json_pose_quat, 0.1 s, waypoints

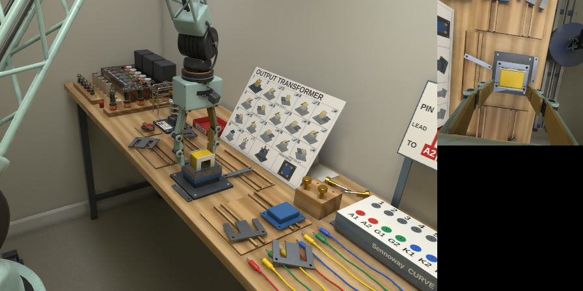R 652 377 85, 1 0 -100, -100 0 -1, 95. Camera 104 -513 639, 52 73 -45, 83 -56 5
{"arm": {"position": [0.652, 0.377, 0.085], "rotation": [0.003, -0.706, 0.708, -0.002], "gripper": 0.095}}

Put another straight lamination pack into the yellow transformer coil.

{"arm": {"rotation": [0.001, -0.703, 0.711, 0.000], "gripper": 0.106}}
